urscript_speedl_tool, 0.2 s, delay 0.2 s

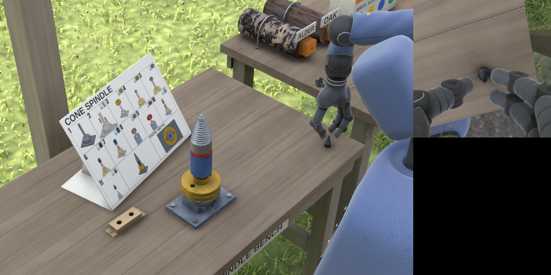R 395 1234 1578, 1 100 -1, 89 0 45, 20, tips 0 -22 176, 15 20 178, -15 21 178. Base. Camera 1297, 0 62 78, 100 -1 0

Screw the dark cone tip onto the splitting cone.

speedl(in_tool([0.001, 0.004, 0.065, 0.00, 0.00, 0.00]), a=5)
rq_move(230)
set_thumb([0.000, 0.008, -0.003])
set_index([0.000, -0.006, -0.003])
set_middle([0.000, -0.007, -0.003])
set_base([0.000, 0.000, 0.00])
